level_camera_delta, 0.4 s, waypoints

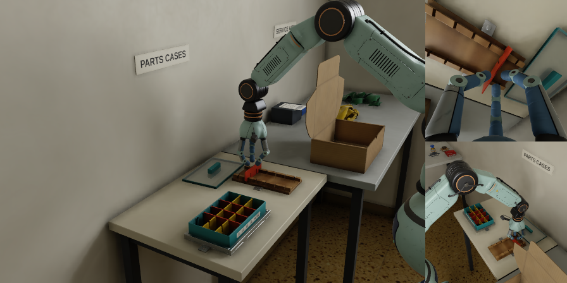R 120 562 1284, -1 100 0, -84 -1 54, 22, tips 0 -19 147, 16 9 147, -16 9 146. Base. Camera 626, -1 35 93, 100 3 0

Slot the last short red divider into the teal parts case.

R499514501500501500501t500500500i501500500m499500500
